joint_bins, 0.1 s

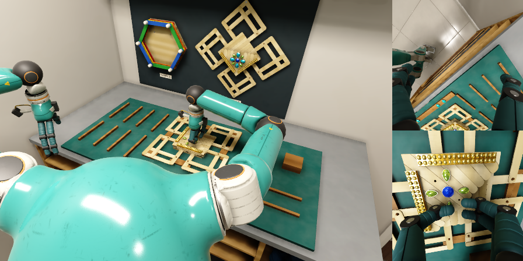R joints 93 52 -59 93 74 -94 83, 568 -153 846, 12 -5 -99, 91 -40 13, 11, tips 0 -14 129, 12 14 130, -12 14 131. L joints 120 105 -82 125 -71 90 66, 392 338 980, 1 0 -100, 94 33 1, 126, tips 0 88 138, 12 -86 139, -12 -87 139. Torso joints 401. Base. Camera -246 -155 1507, 80 1 -60, 3 -100 2

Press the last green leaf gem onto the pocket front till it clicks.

128 128 128 128 128 128 128 34 128 128 128 128 128 128 128 128 128 128 128 128 128 128 128 128 255 128 128 128 128 128 128 128 128 128 128 128 128 128
